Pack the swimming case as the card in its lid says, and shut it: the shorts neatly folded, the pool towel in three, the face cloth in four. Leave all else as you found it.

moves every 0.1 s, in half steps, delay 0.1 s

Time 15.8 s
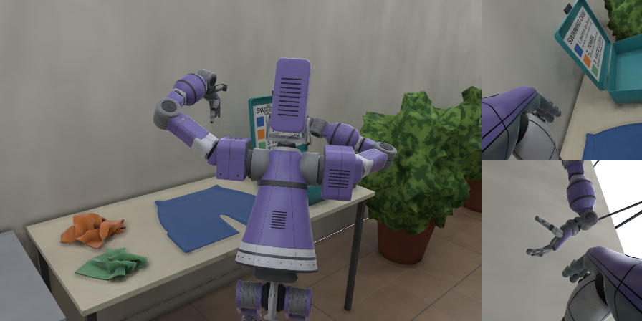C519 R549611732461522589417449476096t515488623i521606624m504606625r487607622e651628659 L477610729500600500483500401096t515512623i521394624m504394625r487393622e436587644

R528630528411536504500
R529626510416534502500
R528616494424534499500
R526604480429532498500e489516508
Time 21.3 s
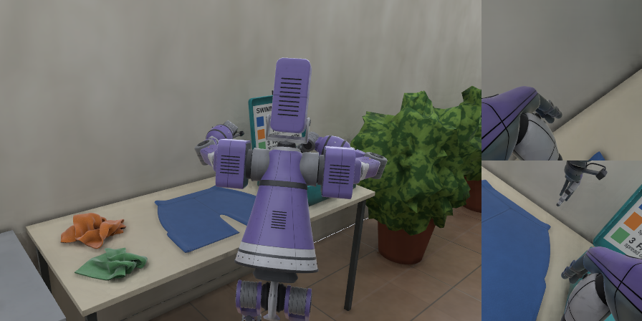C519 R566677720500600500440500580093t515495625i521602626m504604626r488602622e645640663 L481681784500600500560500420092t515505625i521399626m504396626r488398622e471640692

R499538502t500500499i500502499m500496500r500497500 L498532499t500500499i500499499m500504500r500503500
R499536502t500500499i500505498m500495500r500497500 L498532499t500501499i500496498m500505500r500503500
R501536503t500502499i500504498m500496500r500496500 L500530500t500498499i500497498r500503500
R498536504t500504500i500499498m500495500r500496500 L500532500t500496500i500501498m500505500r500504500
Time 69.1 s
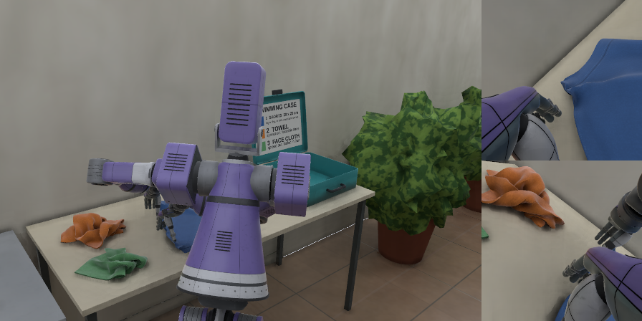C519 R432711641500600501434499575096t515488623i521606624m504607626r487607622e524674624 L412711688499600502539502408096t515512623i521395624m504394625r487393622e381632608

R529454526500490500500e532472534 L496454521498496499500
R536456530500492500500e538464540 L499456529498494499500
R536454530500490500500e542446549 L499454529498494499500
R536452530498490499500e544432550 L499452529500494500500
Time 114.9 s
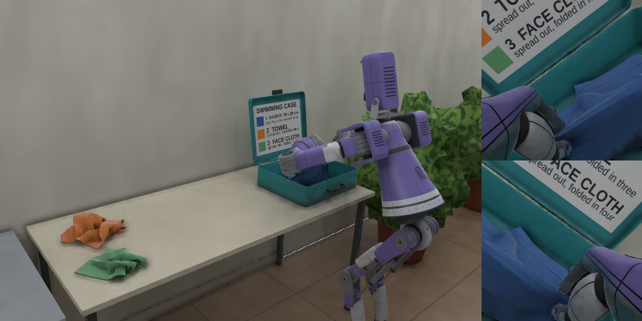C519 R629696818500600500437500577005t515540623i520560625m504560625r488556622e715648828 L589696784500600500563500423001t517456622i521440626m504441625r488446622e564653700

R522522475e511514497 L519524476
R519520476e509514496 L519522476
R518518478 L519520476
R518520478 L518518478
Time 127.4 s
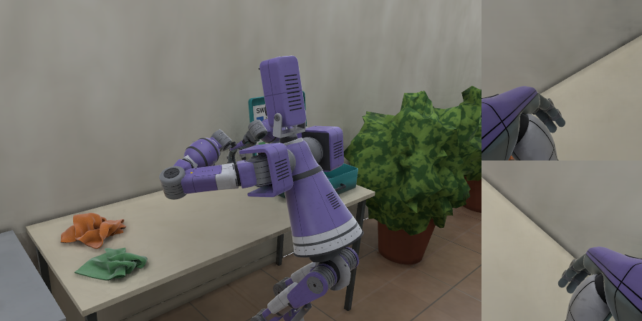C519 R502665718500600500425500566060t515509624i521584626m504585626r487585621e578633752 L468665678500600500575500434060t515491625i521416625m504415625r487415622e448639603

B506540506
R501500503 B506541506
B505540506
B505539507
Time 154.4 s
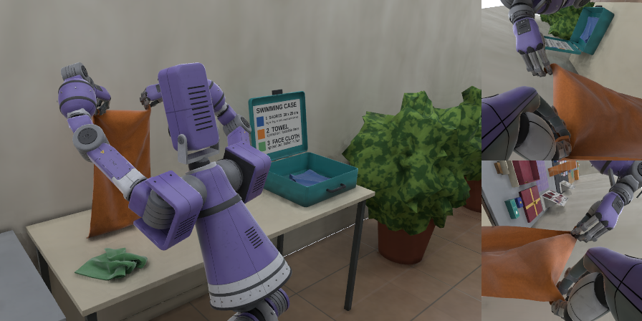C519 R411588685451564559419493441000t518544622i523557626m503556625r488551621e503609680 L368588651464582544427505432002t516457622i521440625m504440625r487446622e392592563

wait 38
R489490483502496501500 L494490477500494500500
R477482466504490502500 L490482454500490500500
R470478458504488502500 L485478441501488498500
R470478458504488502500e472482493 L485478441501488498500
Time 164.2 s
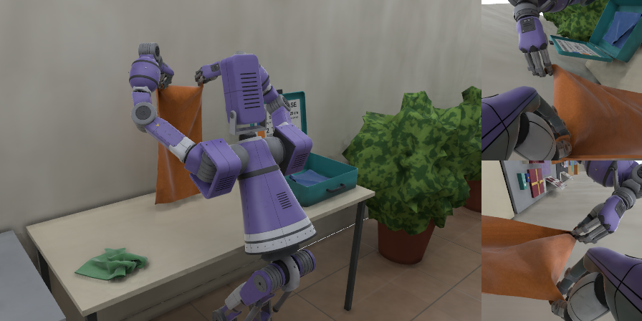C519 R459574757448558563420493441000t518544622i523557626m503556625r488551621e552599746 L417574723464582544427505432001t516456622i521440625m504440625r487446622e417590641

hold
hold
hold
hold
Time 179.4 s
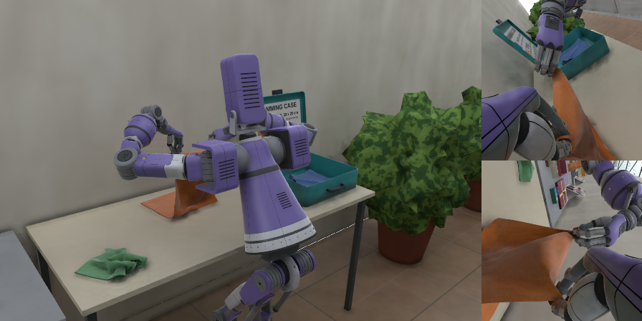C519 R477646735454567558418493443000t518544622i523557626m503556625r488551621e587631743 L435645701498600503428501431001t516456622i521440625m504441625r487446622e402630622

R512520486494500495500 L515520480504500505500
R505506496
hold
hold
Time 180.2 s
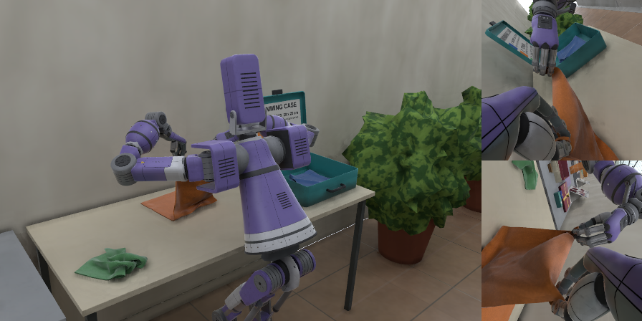C519 R480650731456571555418494443000t518544622i523557626m503556625r488551621e588632743 L438650697495600507427501431001t516456622i521440625m504441625r487446622e402633616

R495500504 L495500506 B496500500
R495500506 L495500506 B495500500
R493500510 L492500507 B494500500
R491500513 L489500512 B492500499
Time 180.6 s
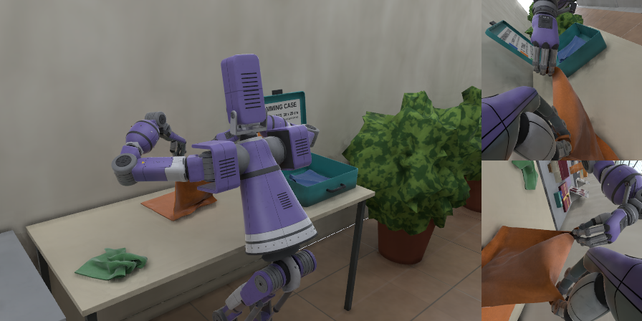C519 R480650731456571555418494443000t518544622i523557626m503556625r488551621e588632742 L437650698495600507427501431001t516456622i521440625m504441625r487446622e403633616

R488500514 L487500516e499494506 B491500499
R488500514 L488500514 B490500500
R486500518e491496504 L485500517 B488500500
R485498521 L484500519 B487500500
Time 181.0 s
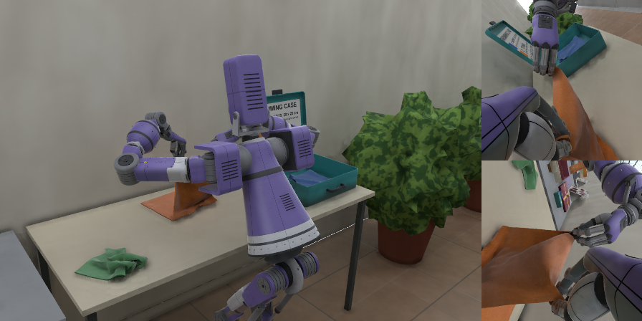C519 R480650731457571555418494443000t518544622i523557626m503556625r488551621e589633740 L437650698495600507427501431001t516456622i521440625m504441625r487446622e405632615

R483498520 L483498520 B487500500
R482500522 L482500522 B486500500
R481500524 L479500523 B485500499
R481500524 L479500523 B485500499
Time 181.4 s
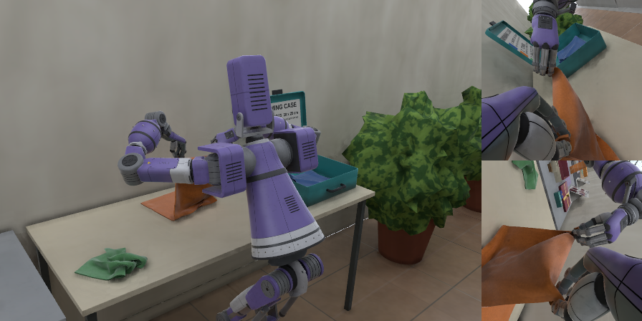C519 R480650732457571555418494443000t518544622i523557626m503556625r488551621e589633736 L437650698495600506427501431001t516456622i521440625m504441625r487446622e409632614

R480500526 L478500525 B484500499
R480500526 L478500525 B483500500
R480500526 L478500525 B483500500
R478500525 L478500525 B483500500
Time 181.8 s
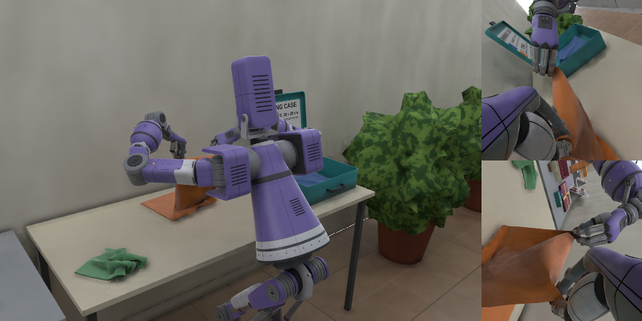C519 R480650732457571555418494443000t518544622i523557626m503556625r488551621e590634732 L437650698495600507427501432001t516456622i521440625m504441625r487446622e414632614

R477500527 L479498528 B483500499
R479500528 L477498527 B484500499
R479500528 L477500527 B484500500
R480498526 L478500525 B484500500
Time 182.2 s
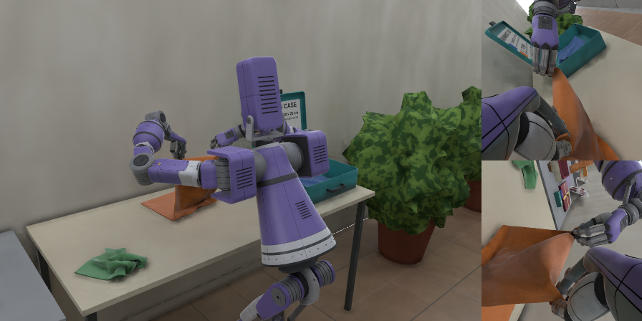C519 R480650732457571555418494443000t518544622i523557626m503556625r488551621e590634728 L437650698495600507427501432001t516456622i521440625m504441625r487446622e420631614

R480500526 L478500525 B483500500
R481500524502498501500 L481500524502498501500 B484500499
R482498522 L482500522 B485500499
R482500522 L482500522 B486500500
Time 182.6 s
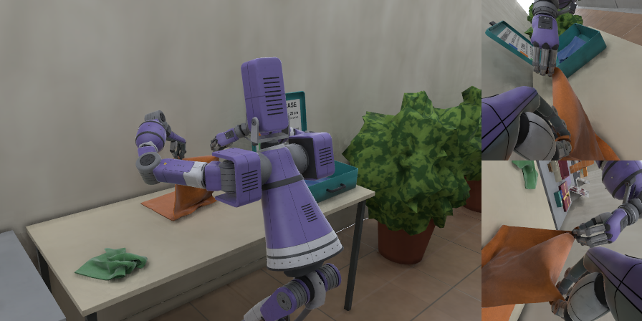C519 R480650732456571555418494443000t518544622i523557626m503556625r488551621e591635723 L437650698495600507427501431001t516456622i521440625m504441625r487446622e426630614

R483500520 L481500519 B487500500
R485500520 L485500517 B488500500
R485500520 L485500517 B489500499
R487500516e487496503 L487500516 B490500500
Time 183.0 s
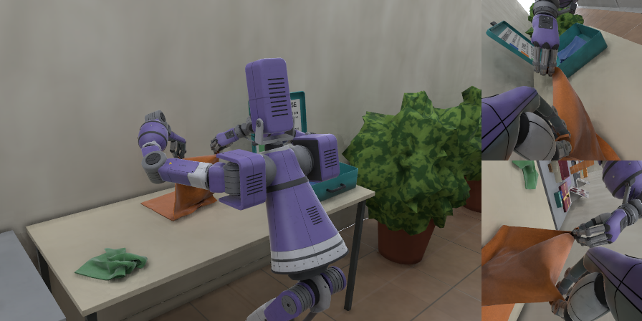C519 R480650732456571555418494443000t518544622i523557626m503556625r488551621e591635719 L437650698495600507427501431001t516456622i521440625m504441625r487446622e432629614

R489500512e492492503 L488500514 B491500500
R492500512 L490500511 B493500500
R493500510 L491500509 B494500500
R494500508 L493500510 B495500500
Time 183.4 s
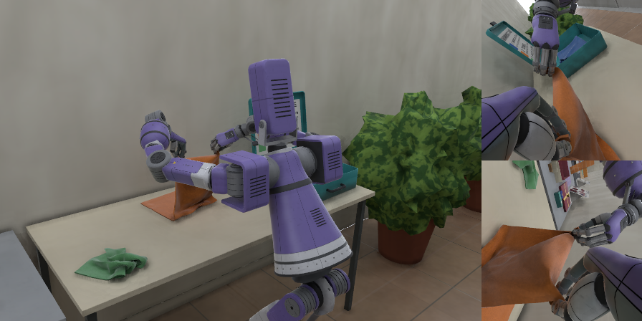C519 R480650732456571556418494443000t518544622i523557626m503556625r488551621e591635717 L437650698495600507427501431001t516456622i521440625m504441625r487446622e435628614

R495500504 L495500506 B496500500
hold
R499500502
hold
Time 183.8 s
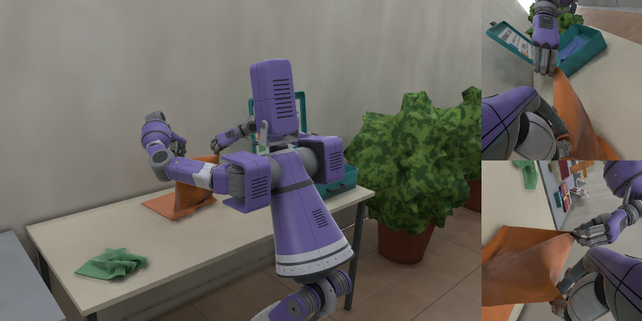C519 R480650732456571556418494443000t518544622i523557626m503556625r488551621e591635716 L437650698495600507427501431001t516456622i521440625m504441625r487446622e437627615

hold
L500500500
hold
hold
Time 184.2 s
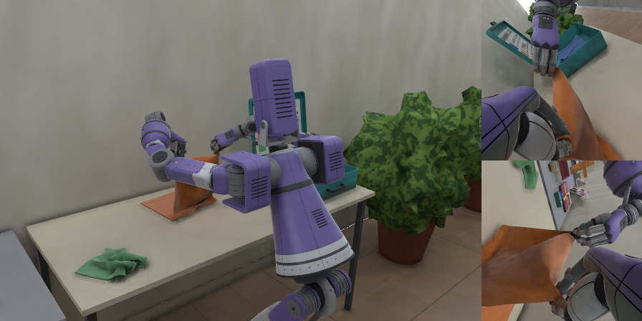C519 R480650732456571556418494443000t518544622i523557626m503556625r488551621e590635716 L437650698495600507427501431001t516456622i521440625m504441625r487446622e437627615

hold
R500500500 L500500500
hold
hold
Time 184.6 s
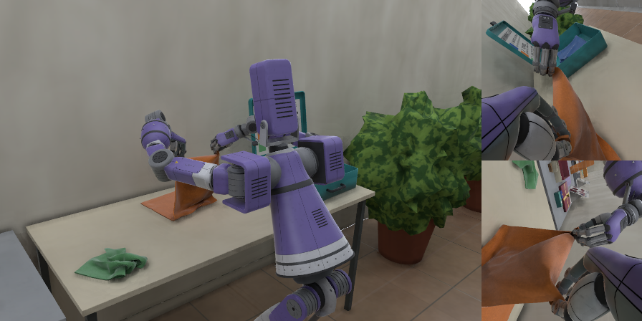C519 R480650732456571556418494443000t518544622i523557626m503556625r488551621e590635716 L437650698495600507427501431001t516456622i521440625m504441625r487446622e437627615

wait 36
B497500500
B487500500
B471500500
B456500501
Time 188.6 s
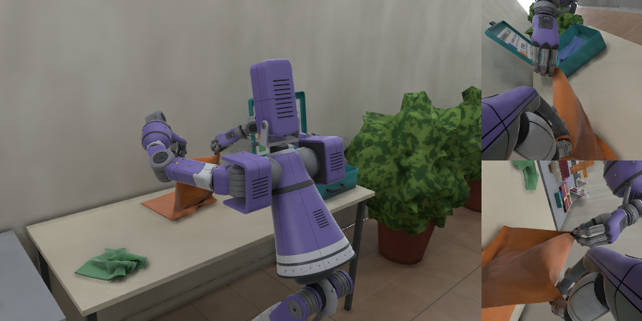C519 R481651730456571555418494443000t518544622i523557626m503556625r488551621e592635714 L439651697495600507427501431001t516456622i521440625m504441625r487446622e438627613

B449500501
B451500501
B460500500
B474500500
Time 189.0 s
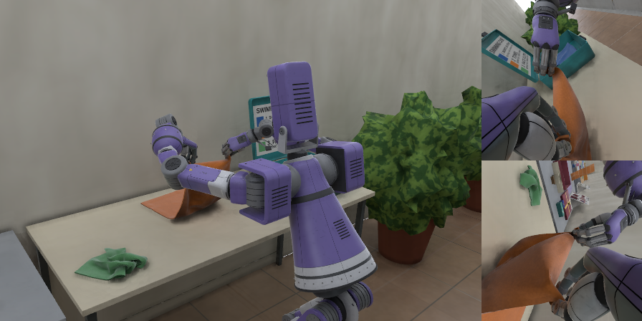C519 R495650712456570556418494443000t518544622i523557626m503556625r488551621e604635699 L453649678494600508428501431001t516456622i521440625m504441625r487446622e451627597

hold
hold
hold
hold
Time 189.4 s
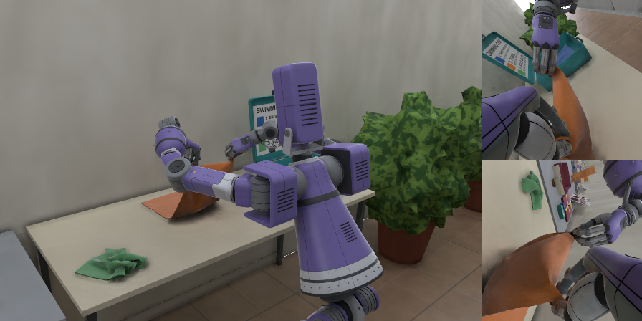C519 R497650709456571555418494443000t518544622i523557626m503556625r488551621e608635693 L455650676495600507428501431001t516456622i521440625m504441625r487446622e455627592

hold
hold
hold
hold
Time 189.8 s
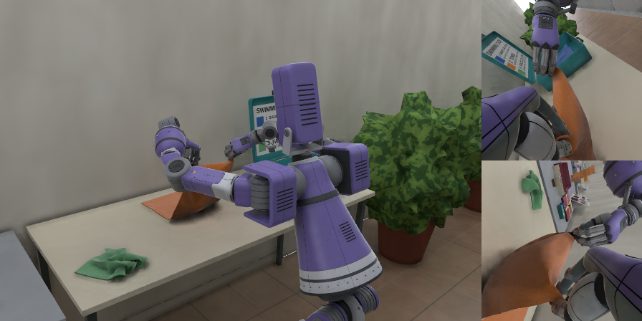C519 R497650709456571555418494443000t518544622i523557626m503556625r488551621e608635694 L455650676495600507427501431001t516456622i521440625m504441625r487446622e455627592

hold
hold
hold
hold
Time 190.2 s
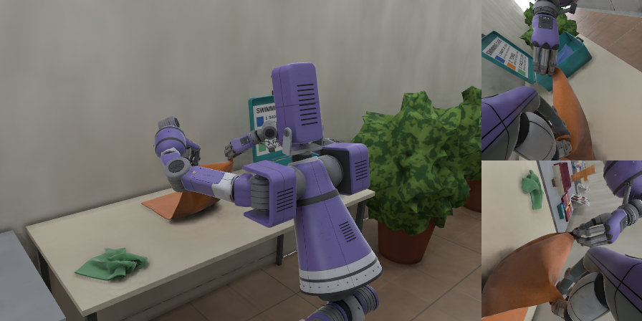C519 R497650709456571555418494443000t518544622i523557626m503556625r488551621e608635694 L455650676495600507427501431001t516456622i521440625m504441625r487446622e455627592

R507514490 L506514492498500499500
R516528481 L515528483
R521536477 L518536478496500498500
R520536479 L518534478497500496500
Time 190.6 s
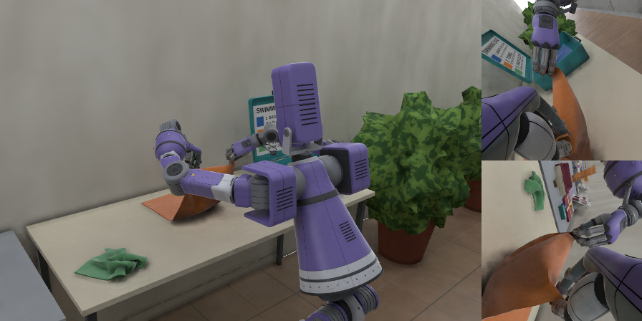C519 R499654707456571555418494443000t518544622i523557626m503556625r488551621e610636693 L457654674495600506427501431001t516456622i521440625m504441625r487446622e454630590

R520534479 L517534480497500496500
R520534479 L517534480496500498500
R520534479 L518534478496500498500
R518536478 L518534478496500498500
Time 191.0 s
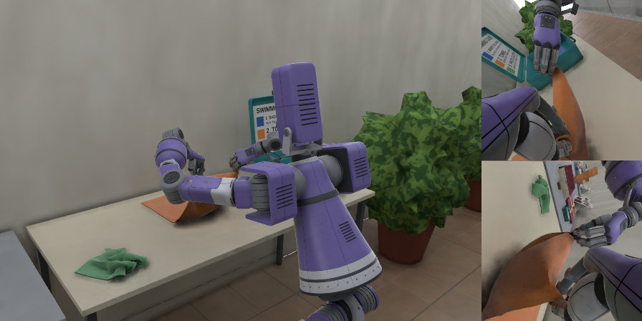C519 R504661702456571556418494443000t518544622i523557626m503556625r488551621e616639692 L461661669497600504427500431001t516456622i521440625m504441625r487446622e452635585

R518538478500500500500 L517536480497500496500
R518536478501500503500 L515536479
R518536478 L516536477
R518536478502500501500 L518536478498500499500
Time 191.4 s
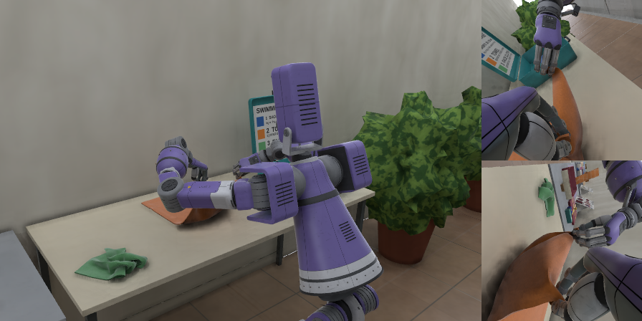C519 R507669698455570556418493443000t518544622i523557626m503556625r488551621e621642690 L465669664498600503427501431001t516456622i521440625m504441625r487446622e451640579

R517538480502500501500 L517536480e497512476
R518540478502500501500 L515538479498500499500
R518536478504500502500 L515536479
R518536478 L516538477496500498500
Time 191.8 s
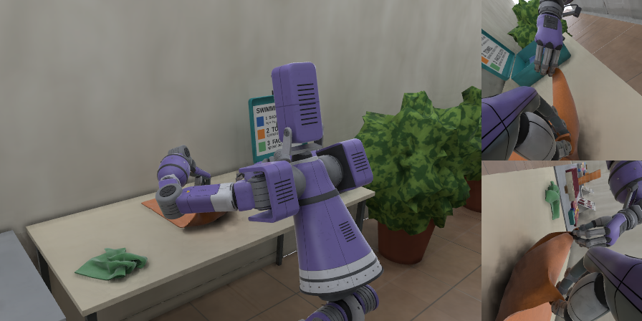C519 R511677693455568557418494443000t518544622i523557626m503556625r488551621e625646687 L468677660499600502427500431001t516456622i521440625m504441625r487446622e450644574

R518536478502500501500 L518536478
R517536480502500501500 L515536479
R517536480504500502500 L515534479
R517532480 L515532479
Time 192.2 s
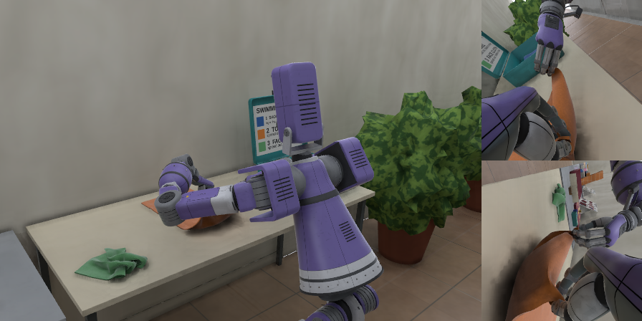C519 R515685688454567558418494443000t518544622i523557626m503556625r488551621e629650685 L472685655499600500427500431001t516456622i521440625m504441625r487446622e450648569

R517530480502500501500 L515530480
R515532479503500504500 L516530481
R515530479 L515530479
R517530480504500502500 L515530479
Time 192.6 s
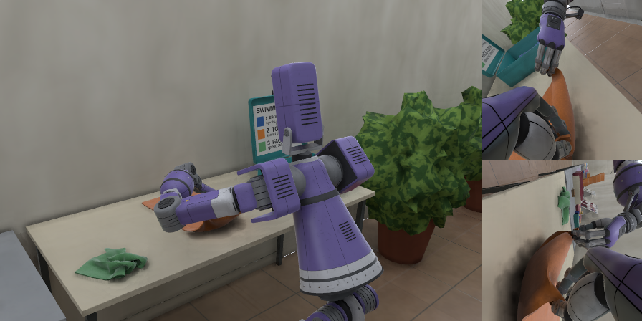C519 R518692684452565560418493443000t518544622i523557626m503556625r488551621e633653681 L476691651499600500427500431001t516456622i521440625m504441625r487446622e451651564

R517530480504500502500 L515532479
R517532480504500502500 L516530481
R516530481504500502500 L515528480
R515528483504500502500 L514528482
